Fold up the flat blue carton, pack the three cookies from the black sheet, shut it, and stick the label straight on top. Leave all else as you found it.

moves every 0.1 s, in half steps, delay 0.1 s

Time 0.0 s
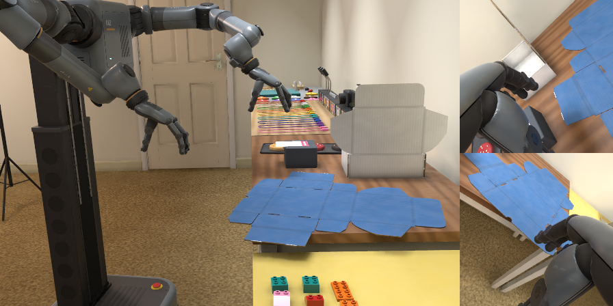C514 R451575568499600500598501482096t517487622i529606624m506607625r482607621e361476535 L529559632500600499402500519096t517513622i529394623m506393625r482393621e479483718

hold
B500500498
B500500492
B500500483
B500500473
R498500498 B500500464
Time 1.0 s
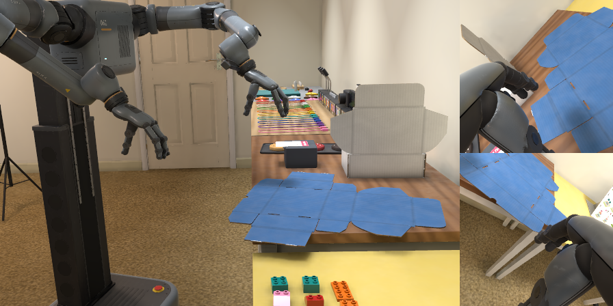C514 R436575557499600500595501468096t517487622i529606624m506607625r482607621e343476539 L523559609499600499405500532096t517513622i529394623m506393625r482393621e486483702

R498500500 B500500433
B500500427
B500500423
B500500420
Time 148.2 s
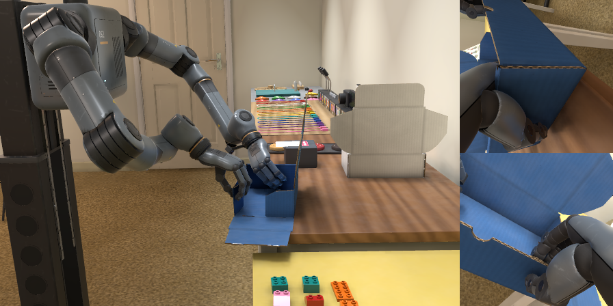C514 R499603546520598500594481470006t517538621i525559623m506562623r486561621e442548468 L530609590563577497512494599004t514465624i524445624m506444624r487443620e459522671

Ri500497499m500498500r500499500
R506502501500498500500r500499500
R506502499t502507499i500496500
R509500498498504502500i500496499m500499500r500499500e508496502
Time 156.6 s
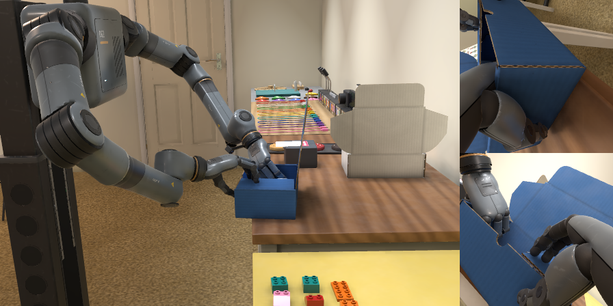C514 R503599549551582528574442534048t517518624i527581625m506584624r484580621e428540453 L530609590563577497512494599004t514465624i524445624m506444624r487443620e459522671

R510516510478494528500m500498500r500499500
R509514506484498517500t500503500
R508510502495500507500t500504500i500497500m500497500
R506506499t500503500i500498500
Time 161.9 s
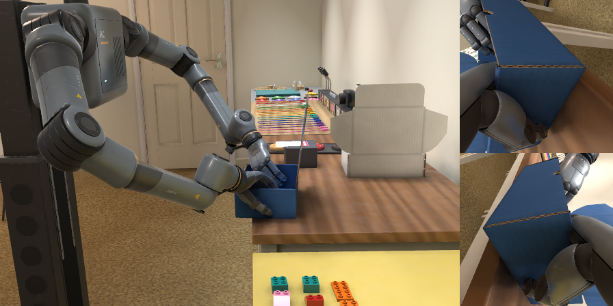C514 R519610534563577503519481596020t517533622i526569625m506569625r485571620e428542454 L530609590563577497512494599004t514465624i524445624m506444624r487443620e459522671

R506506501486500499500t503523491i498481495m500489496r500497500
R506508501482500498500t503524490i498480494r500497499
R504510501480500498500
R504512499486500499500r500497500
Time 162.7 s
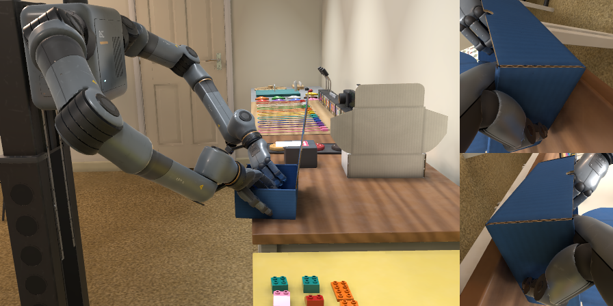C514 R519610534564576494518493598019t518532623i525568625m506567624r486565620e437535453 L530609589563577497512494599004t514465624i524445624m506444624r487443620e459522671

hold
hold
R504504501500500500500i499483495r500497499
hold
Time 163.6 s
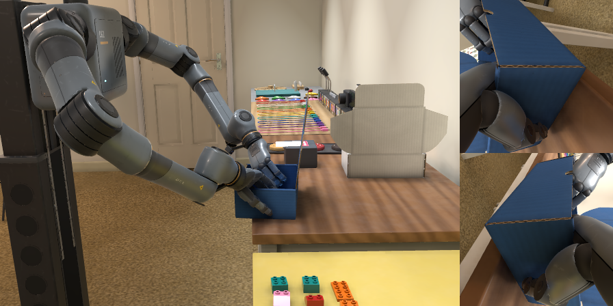C514 R519610534564576494518492598017t518532623i525567624m506566624r486564620e437535453 L530609589563577497512494599004t514465624i524445624m506444624r487443620e459522671

hold
hold
R504508499496500501500
R505512497493500503500
hold
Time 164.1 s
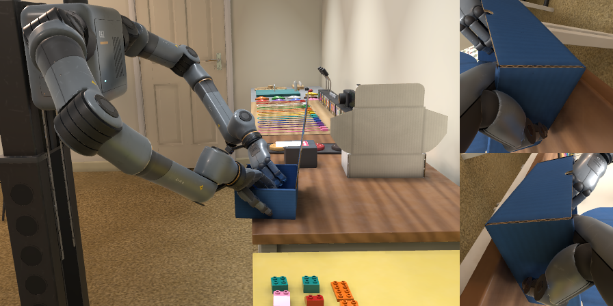C514 R519610534564577493518493598017t518532623i525567624m506566624r486563620e437535453 L530609590563577497512494599004t514465624i524445624m506444624r487443620e459522671

R505512497497500504500t501522491i499486496m500494498r500499500
Rt500518493i499488497m500496498
R505512497497500504500t500512496i500492498m500497499r500500501
Rt500504499i500497500m500499500r500499500
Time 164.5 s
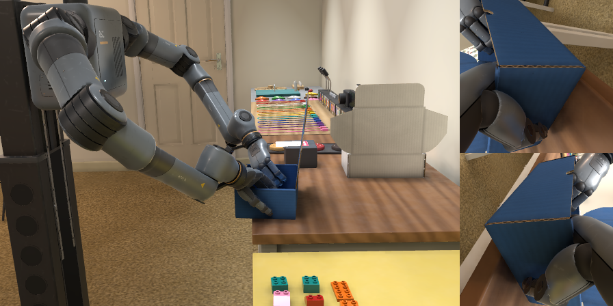C514 R519610534563577493518494598017t518532623i525567624m506565624r486563620e439533453 L530609589563577497512494599004t514465624i524445624m506444624r487443620e459522671

R505512497497500504500t500499500i500501500m500501500r500501500
R507514497495500505500t500499500i500501500m500502500r500502499
R507512497493500505500t500499500i500502500m500502500
R506512499491500502500r500502500
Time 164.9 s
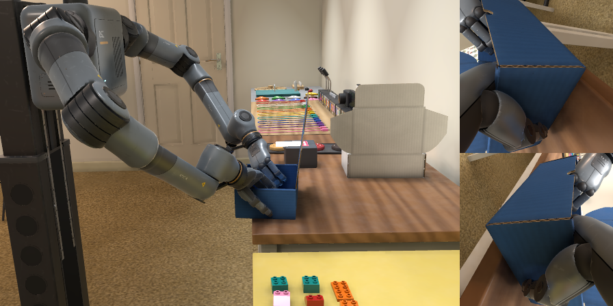C514 R519611534561579492518497598022t517530623i526569625m506568624r486565620e442530453 L530609589563577497512494599004t514465624i524445624m506444624r487443620e459522671

R506512501489500502500i500498500r500499501
R506512499491500502500t500505499i500495499m500498500r500498501
R506510499494500501500t501510497i499492498m500497499
R505510497496502501500t501514496i499491498m500496499
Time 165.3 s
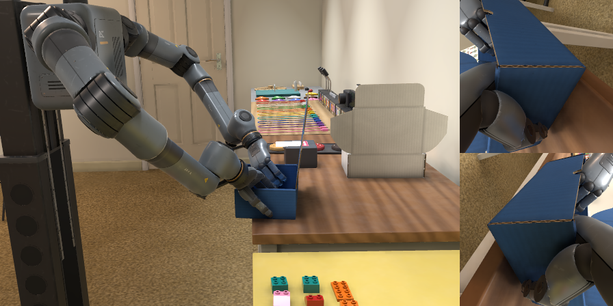C514 R519611534560579488518502598022t517530623i526570625m506568624r486564621e446527454 L530609590563577497512494599004t514465624i524445624m506444624r487443620e459522671

Rt502521493i499487497m500494498
Rt503527490i499483496m500493498
Ri499483495
Rt503527489i499482495m500492497r500499500
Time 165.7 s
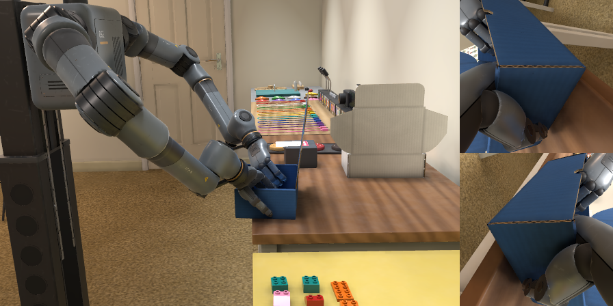C514 R519611534560579487518503598019t517532623i525569624m506566624r486564621e446527454 L530609590563577497512494599004t514465624i524445624m506444624r487443620e459522671

R504508499r500498500
hold
hold
R504506499
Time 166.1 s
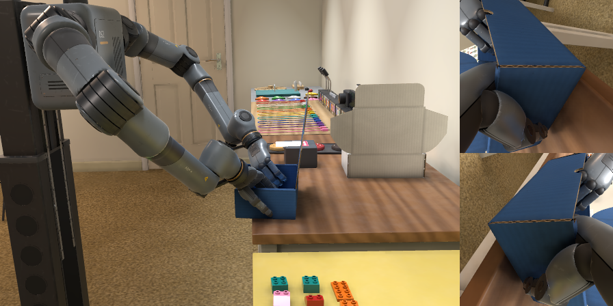C514 R519611534560579486519503598015t517534622i525566624m506564623r486563621e447527454 L530609589563577497512494599004t514465624i524445624m506444624r487443620e459522671

R504504499504498499500m500494498r500496499
R506502499513498496500
R505498497522498494500
R505494495526498493500t504526489i499488496r500498499
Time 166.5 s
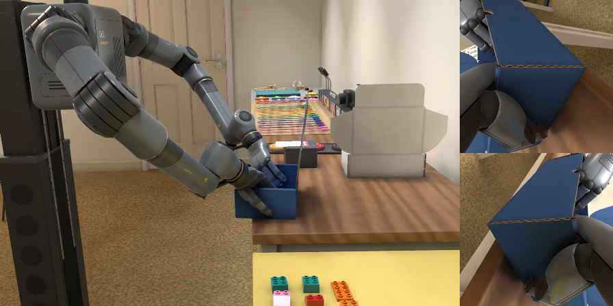C514 R519611534560579490519498598014t517533622i525564624m506563623r486562621e441531453 L530609590563577497512494599004t514465624i524445624m506444624r487443620e459522671

R506492491526498493500
R506490491526498491500t504527488r500497499
R506490489527496489500t504529488i499488496m500493498r500494498
R507490487524496491500 L497528504
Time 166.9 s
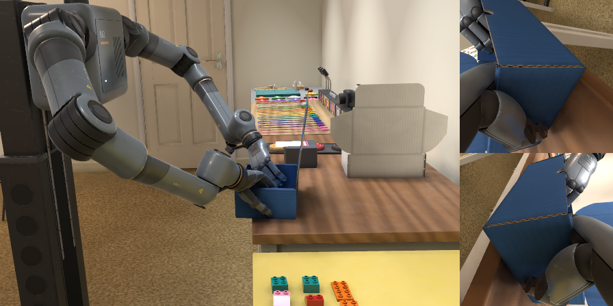C514 R519610534562579502520481596013t517533623i525562623m506563623r486564622e428542454 L530609590563577497512494599004t514465624i524445624m506444624r487443620e459522671

R507492487518498491500
Rt503531487i499491497
Rr501492497
hold
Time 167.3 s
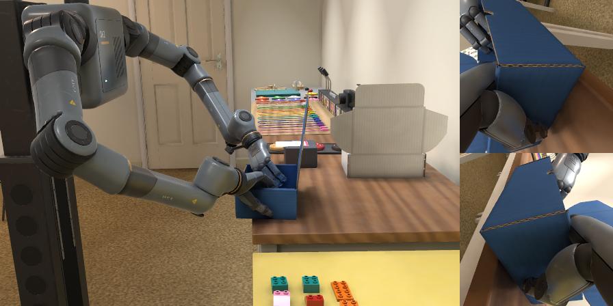C514 R519610533563577508520474594013t517532623i525560623m506563624r486565622e423546455 L530609589563577497512494599004t514465624i524444625m506444624r487443620e459522671

hold
R507492495499494494500i499492497
R507492497493494496500 L500528510
R506492499490494498500
R508494500490494498500
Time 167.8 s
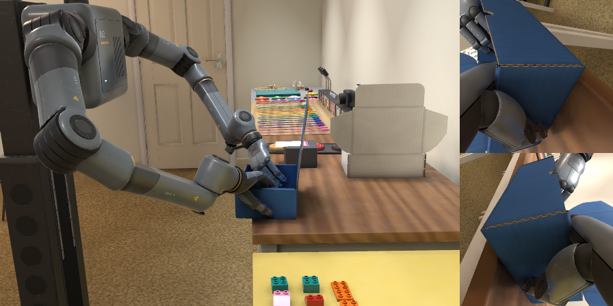C514 R519609533562578504520480596012t517534623i525561624m506563624r486564622e429540453 L530609589563577497512494599004t514465624i524444625m506444624r487443620e459522671

R508496502491496496500t503529487i499490497
R506498501491498496500m500492497
R506502501490498498500
R508504502490500498500
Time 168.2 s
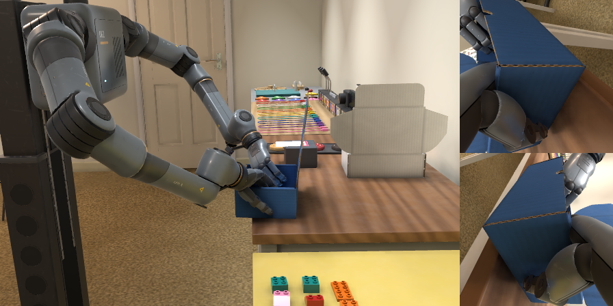C514 R519609533562579499518487597012t518535623i525563624m506563624r486564622e434535452 L530609589563577497512494599004t514465624i524444625m506444624r487443620e459522671

R505506503491500496500
R505508503491500496500
hold
R506504501496502499500t501521491i500492497m500495498r500495498
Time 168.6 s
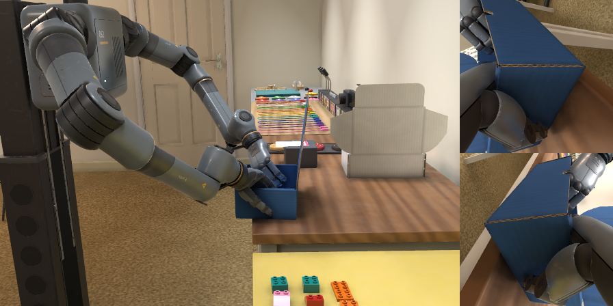C514 R519610532562578495517493598011t518535623i525563624m506563624r486562621e439532452 L530609589563577497512494599004t514465624i524444625m506444624r487443620e459522671

Rt501522490i500491497
Rt500519492i500493498
Rm500496499r500496498
hold
hold
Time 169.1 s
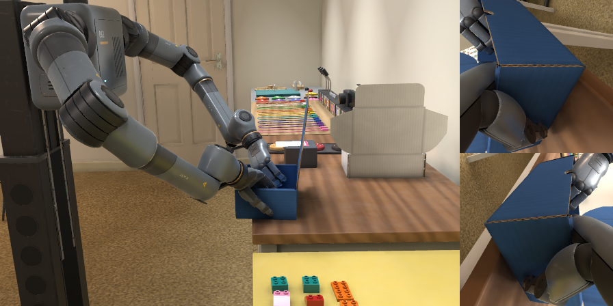C514 R519610532562578494517494598012t518534623i525563624m506563624r486562620e440531452 L530609589563577497512494599004t514465624i524444625m506444624r487443620e459522671

R506504501496500499500
R505506503494500501500t499518494i500494499r500497499
R505506503494502501500t499516494i500495499m500497499
R505508503494502501500t499512496i500496499r500498499e520484504
R505508503493500503500t500504499i500499500m500499500r500499500e524482505
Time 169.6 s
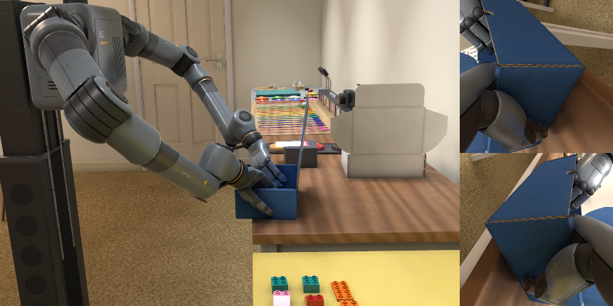C514 R519610533562578491518497598012t518534623i525563624m506563624r486561620e443528452 L530609589563577497512494599004t514465624i524444625m506444624r487443620e459522671

R505510503493500503500t501500500i500500499m500501500r500501500e521486506 L500530508
R505510505491500502500t500499500i500501500m500502500r500502500
R505510505489500504500
R505512505489500504500
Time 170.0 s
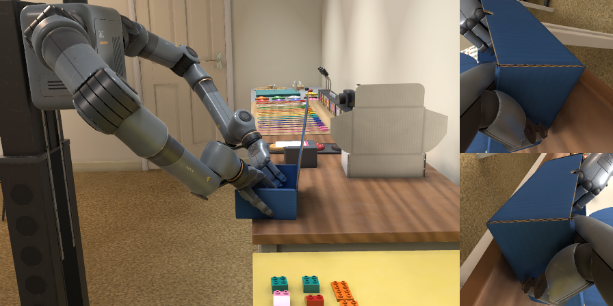C514 R520610533561578487518502598015t518532623i525565624m506564624r486562620e447525453 L530609589563577497512494599004t514465624i524444625m506444624r487443620e459522671

R505510505487500504500m500499500
R504508503t501502499
Rt501503499
Rt501504499
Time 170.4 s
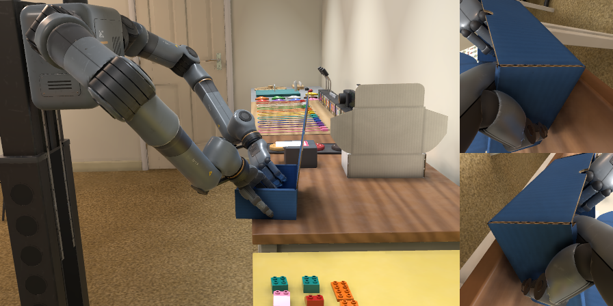C514 R520611533560578482518509598017t518530623i525565624m506563624r486563620e452521455 L530609589563577497512494599004t514465624i524445625m506444624r487443620e459522671

Rt499500500m500499501r500499501
Ri500497501m500496501r500497501
Rt499499500r500496501
Ri500502500m500495500r500495500
Rt500507499i500498499m500499499
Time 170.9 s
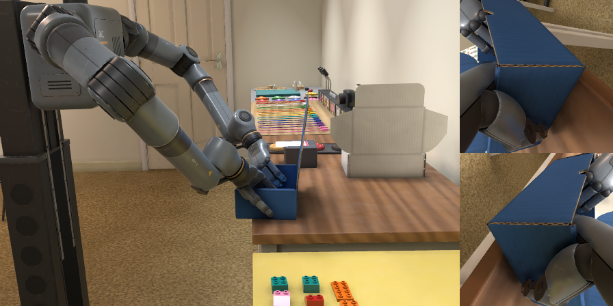C514 R520611533560578482517509598017t517529624i525563625m506561625r486560621e452521455 L530609589563577497512494599004t514465624i524444625m506444624r487443620e459522671

Rt502519494i499492497m500496497
Rt503529489i499485495m500493496
Rt504529488i499484495m500491496r500495498
hold
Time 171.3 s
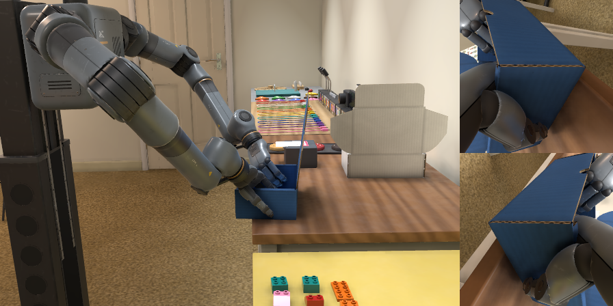C514 R520611533560578482518509598010t517534623i525561624m506560624r486558621e452521455 L530609589563577497512494599004t514465624i524445624m506444624r487443620e459522671

R505506505498500502500t504526489m500492497r500495498
Ri499490496
Rm500495498
Ri499492497m500496498
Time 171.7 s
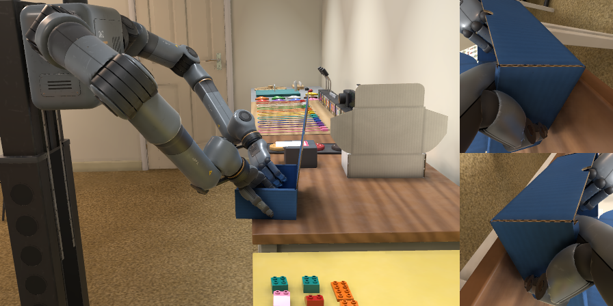C514 R520611532559578480519511598004t516536622i524556623m506556623r487555620e453520456 L530609589563577497512494599004t514465624i524445624m506444624r487443620e459522671

R505506505r500497499
R514504503502492500500t505525489
R524504501502486500500
R533504500502486498500r500497499
R533504500502486498500
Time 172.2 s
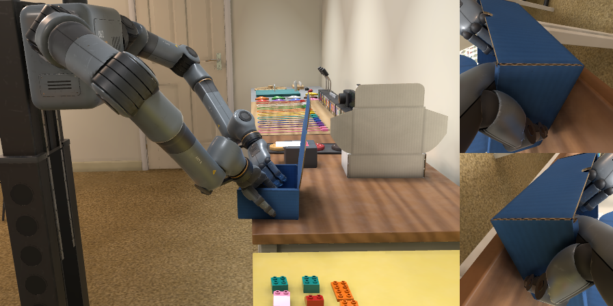C514 R522611532560579483513511598004t517536622i524557623m506556623r487555620e454519456 L530609589563577498511494599004t514465624i524445624m506445624r487444620e459522671

R525504499
R516504499502494500500
hold
hold
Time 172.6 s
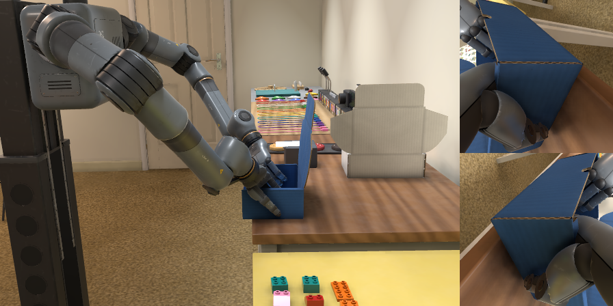C514 R524611532560579486509511599004t517536622i524557623m506556623r487555620e456518457 L531609589563577499510493599004t514466624i524445624m506445624r487444620e460521671

R508506502501498494500t504522491i500493497m500497499
R506506501502498490500t503516494i500496498m500498499r500498499
R504508503502498488500t502512496i500498499m500499500
R502510502502498488500t501509498i500500499m500501500
